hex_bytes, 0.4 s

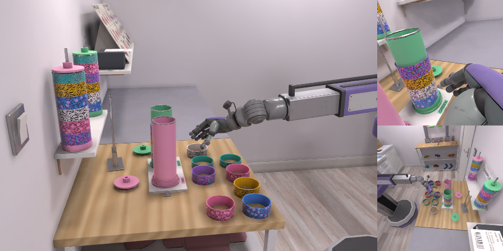R 34 468 1147, -70 67 -25, -34 -1 94, 93, tips 15 -7 122, 21 101 120, 4 102 123, -13 102 120, -28 100 99. Base. Camera 611, 0 34 94, 100 0 0

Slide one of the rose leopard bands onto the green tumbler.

6773737F6800800800000800800800800800800800800800800800800800800800800800800
